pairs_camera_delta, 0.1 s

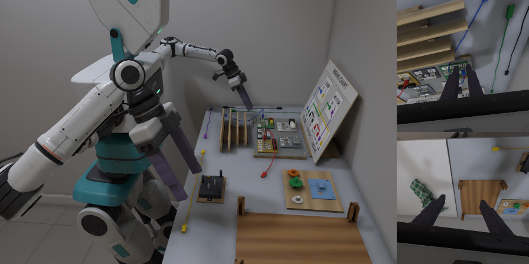R -22 107 700, 45 84 30, 31 -46 83, 89. L 240 -121 1498, 48 81 35, 18 -48 86, 19. Base. Camera 699, -5 -88 -47

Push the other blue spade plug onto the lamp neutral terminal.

R: position x=+0 y=+0 z=+0 | L: position x=-11 y=-9 z=+6 rotation rx=+1.6 ry=-1.4 rz=+8.9 grip=+11 | base forward=+0 left=+0 turn_left=+0.0
